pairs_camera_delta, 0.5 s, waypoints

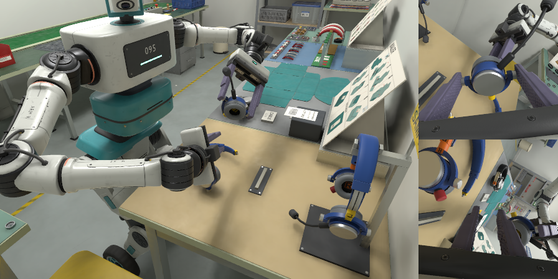R 23 8 771, 33 -21 92, -23 -96 -14, 32. L 78 -98 795, -31 85 -42, -81 -47 -36, 95. Base. Camera 592, -1 -83 -56

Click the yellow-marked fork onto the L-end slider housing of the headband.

R: position x=+17 y=-9 z=+39 rotation rx=-19.6 ry=+0.4 rz=+31.2 | L: position x=+87 y=-93 z=+45 rotation rx=+11.9 ry=-8.4 rz=-5.2 grip=-39 | base forward=+0 left=+0 turn_left=+0.0
